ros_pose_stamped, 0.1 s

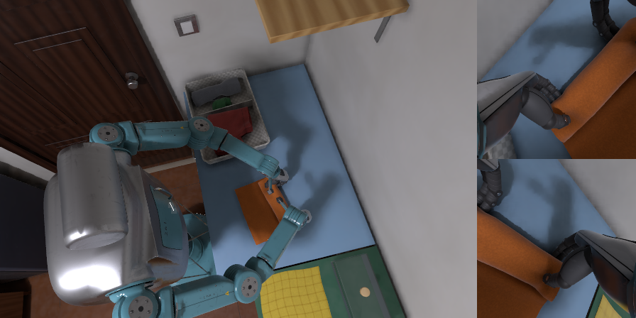R 558 -111 826, -37 0 -93, 93 0 -37, 43, tips 15 18 124, 21 76 125, 4 76 125. L 537 67 826, -38 0 -93, -93 0 38, 43, tips 15 -17 124, 21 -75 125, 4 -75 125. Base. Camera 363 -256 2044, 5 37 -93, 95 -32 -7
right_pose: {position: {x: 0.5582, y: -0.1109, z: 0.8265}, orientation: {x: -0.694, y: -0.694, z: 0.132, w: 0.136}}
right_gripper: {position: 0.0426}
right_thumb: {thumb_x: 0.0150, thumb_y: 0.0183, thumb_z: 0.1240}
right_index: {index_x: 0.0210, index_y: 0.0756, index_z: 0.1253}
right_middle: {middle_x: 0.0040, middle_y: 0.0762, middle_z: 0.1249}
left_pose: {position: {x: 0.5365, y: 0.0671, z: 0.8258}, orientation: {x: 0.694, y: -0.693, z: -0.136, w: 0.136}}
left_gripper: {position: 0.0430}
left_thumb: {thumb_x: 0.0152, thumb_y: -0.0175, thumb_z: 0.1242}
left_index: {index_x: 0.0212, index_y: -0.0755, index_z: 0.1249}
left_middle: {middle_x: 0.0043, middle_y: -0.0754, middle_z: 0.1251}
base: {forward: 0.0000, left: 0.0000, turn_left: 0.000}

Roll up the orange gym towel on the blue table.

right_pose: {position: {x: 0.5572, y: -0.1109, z: 0.8265}, orientation: {x: -0.695, y: -0.694, z: 0.131, w: 0.134}}
right_gripper: {position: 0.0340}
right_thumb: {thumb_x: 0.0149, thumb_y: 0.0227, thumb_z: 0.1240}
right_index: {index_x: 0.0210, index_y: 0.0714, index_z: 0.1253}
right_middle: {middle_x: 0.0040, middle_y: 0.0728, middle_z: 0.1249}
left_pose: {position: {x: 0.5346, y: 0.0671, z: 0.8248}, orientation: {x: 0.694, y: -0.693, z: -0.136, w: 0.136}}
left_gripper: {position: 0.0341}
left_thumb: {thumb_x: 0.0151, thumb_y: -0.0229, thumb_z: 0.1241}
left_index: {index_x: 0.0212, index_y: -0.0721, index_z: 0.1249}
left_middle: {middle_x: 0.0043, middle_y: -0.0712, middle_z: 0.1251}
base: {forward: 0.0001, left: 0.0000, turn_left: 0.000}
